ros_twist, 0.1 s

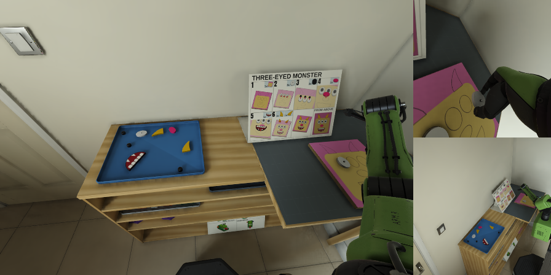R 442 -698 80, -33 -9 -94, 25 -97 0, 21, tips 14 20 125, 15 70 126, 7 44 67, -10 42 60. Base. Head -7 46. Camera 130 -10 550, 69 -8 -72, -12 -99 0

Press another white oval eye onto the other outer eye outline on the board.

twist: {linear: {x: -0.002, y: -0.004, z: -0.085}, angular: {x: 0.00, y: 0.01, z: -0.06}}
gripper: {position: 0.007}
thumb: {thumb_x: 0.000, thumb_y: 0.000, thumb_z: 0.000}
index: {index_x: -0.001, index_y: 0.011, index_z: 0.001}
middle: {middle_x: 0.000, middle_y: 0.000, middle_z: 0.000}
ring: {ring_x: 0.000, ring_y: 0.000, ring_z: 0.000}
cmd_vel: {linear: {x: 0.000, y: 0.000}, angular: {z: 0.00}}
head: {pan: 0.00, tilt: 0.00}
